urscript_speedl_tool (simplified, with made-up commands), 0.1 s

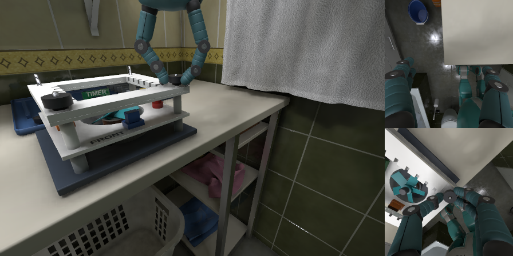R -28 44 288, 1 100 0, 100 -1 -1, 18, tips 0 -18 146, 12 17 147, -12 17 147. L -394 -8 -41, 0 100 0, 76 0 65, 126, tips 0 75 145, 12 -74 147, -12 -74 147. Base. Head -40 26. Camera 896, 0 44 90, 100 0 0

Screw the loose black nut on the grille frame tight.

right: speedl(in_tool([0.000, 0.000, 0.000, 0.00, 0.02, 2.13]), a=5)
right: rq_move(253)
right: set_thumb([0.000, 0.020, -0.006])
right: set_index([0.000, -0.013, -0.006])
right: set_middle([0.000, -0.016, -0.004])
left: speedl(in_tool([0.000, 0.000, 0.000, 0.00, 0.00, 0.00]), a=5)
left: rq_move(0)
left: set_thumb([0.000, 0.000, 0.000])
left: set_index([0.000, 0.000, 0.000])
left: set_middle([0.000, 0.000, 0.000])
set_base([0.000, 0.000, 0.00])
set_head([0.00, 0.00])
